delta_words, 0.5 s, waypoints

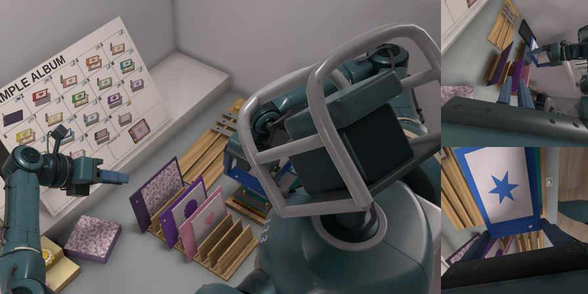R 66 932 832, -8 100 2, 82 8 -57, 104. L -209 853 767, 74 57 36, 67 -63 -38, 14. Base. Camera 1037, 0 70 71, 100 0 0

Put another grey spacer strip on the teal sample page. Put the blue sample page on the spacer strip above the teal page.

R right 20 down 25 near 6 tipnear 1 cw 1 tipright 4 close 8 L left 25 up 1 near 17 tipaway 4 cw 2 tipleft 5 B500500500
